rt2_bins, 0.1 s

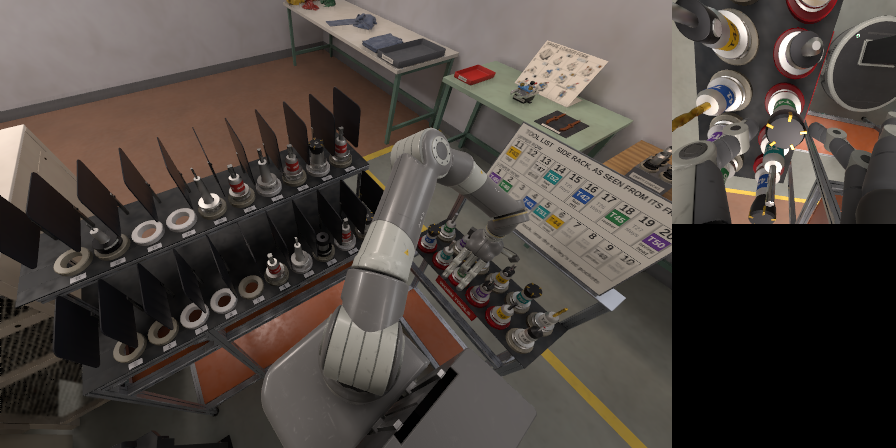R 62 -596 966, 0 1 -100, -1 100 1, 64, tips 0 -45 176, 30 123 159, 0 42 178, -30 125 157. Base. Head -40 52. Camera -2 107 1841, 47 -40 -79, -64 -77 0

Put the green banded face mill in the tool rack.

0 128 128 127 128 128 128 187 128 128 128 128 128 128 128 128 128 128 128 128 128 128 128 128 128
